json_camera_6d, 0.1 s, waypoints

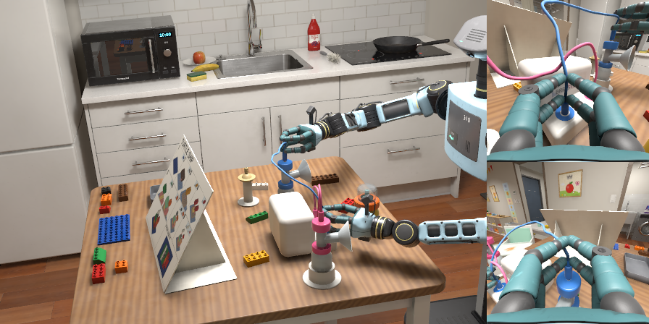R 127 -54 1752, -77 29 -57, -64 -27 72, 0, tips 19 -4 131, 19 5 133, -19 9 131, -19 -8 131. L 231 149 1596, -86 -16 48, 50 -41 76, 0, tips 19 6 133, 19 -10 132, -19 -13 130, -19 5 131. Base. Camera 880, -6 -92 -40
{"right": {"position": [0.127, -0.054, 1.752], "rotation": [-0.056, -0.917, -0.394, -0.639, -0.271, 0.720], "gripper": 0.000, "thumb": [0.019, -0.004, 0.131], "index": [0.019, 0.005, 0.133], "middle": [-0.019, 0.009, 0.131], "ring": [-0.019, -0.008, 0.131]}, "left": {"position": [0.231, 0.149, 1.596], "rotation": [-0.070, -0.899, -0.433, 0.503, -0.407, 0.762], "gripper": 0.000, "thumb": [0.019, 0.006, 0.133], "index": [0.019, -0.010, 0.132], "middle": [-0.019, -0.013, 0.130], "ring": [-0.019, 0.005, 0.131]}, "base": [0.000, 0.000, 0.000]}

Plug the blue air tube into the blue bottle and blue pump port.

{"right": {"position": [0.127, -0.053, 1.752], "rotation": [-0.051, -0.915, -0.401, -0.640, -0.278, 0.716], "gripper": 0.000, "thumb": [0.019, 0.019, 0.116], "index": [0.019, -0.032, 0.105], "middle": [-0.019, -0.025, 0.108], "ring": [-0.019, 0.026, 0.108]}, "left": {"position": [0.230, 0.149, 1.598], "rotation": [-0.073, -0.892, -0.445, 0.497, -0.420, 0.759], "gripper": 0.001, "thumb": [0.019, -0.006, 0.128], "index": [0.019, 0.004, 0.127], "middle": [-0.019, -0.005, 0.127], "ring": [-0.019, -0.003, 0.127]}, "base": [0.000, 0.000, -0.001]}
